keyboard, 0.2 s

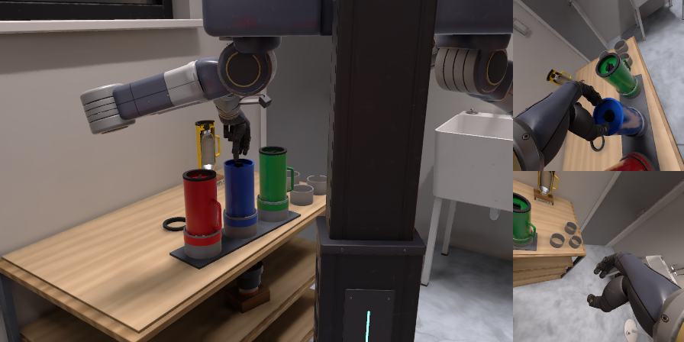R 399 254 1282, 0 100 0, -22 0 98, 43, tips 15 17 124, 24 76 125, 6 76 125, -10 40 66, -22 39 59. L -52 354 1245, -7 100 1, -26 -1 -97, 43, tips 15 -18 124, 24 -74 125, 7 -79 125, -10 -41 64, -21 -39 59. Base. Camera 615, 0 31 95, 100 1 0

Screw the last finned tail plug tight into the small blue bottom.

L> r3 x3 middle 0 1 0 ring 0 0 1
